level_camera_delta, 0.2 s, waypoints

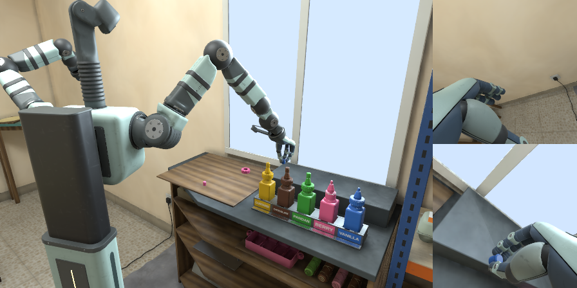R 257 420 1040, -1 100 0, 86 1 51, 8, tips 12 28 105, 20 47 106, 5 49 105, -8 35 50. L -600 199 1346, 0 100 0, -10 0 -99, 81, tips 13 10 103, 18 -89 104, 3 -89 105, -11 -90 102. Base. Camera 593, -1 32 95, 100 2 0

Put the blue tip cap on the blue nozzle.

R541486466500504499492t501505498i499496499m500498499r500500500 L500500500500500500500 B500500500
